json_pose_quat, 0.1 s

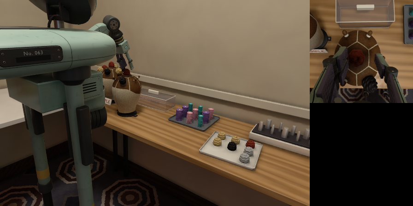R 673 231 294, 44 0 -90, 2 -100 0, 50. Base. Camera -214 -633 518, 75 56 -34, 61 -79 3
{"arm": {"position": [0.673, 0.231, 0.294], "rotation": [0.000, 0.974, 0.009, 0.227], "gripper": 0.050}, "base": [0.000, 0.000, 0.000]}

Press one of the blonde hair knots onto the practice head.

{"arm": {"position": [0.669, 0.184, 0.310], "rotation": [-0.001, 0.973, 0.008, 0.231]}}
